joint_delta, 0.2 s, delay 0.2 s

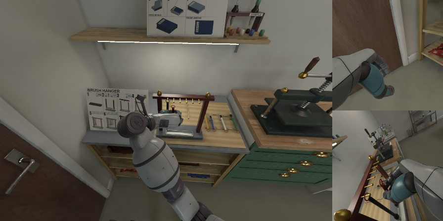R joints 25 -7 -39 116 110 115 -50, 582 -52 1080, 84 -22 -50, -31 -95 -10, 6, tips 21 44 153, 30 71 155, 6 71 154. L joints -6 24 -43 67 -42 -61 155, 215 324 365, 25 1 -97, -25 -97 -7, 40, tips 21 -27 153, 30 -88 154, 6 -88 155. Torso joints 553. Base. Camera 131 -3 1537, 72 -2 -70, -3 -100 0

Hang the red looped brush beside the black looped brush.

R505411584483485502403494t503509497i499492497m500498499 L500500500501499499500499t500500500i500500500m500500500 B500500500
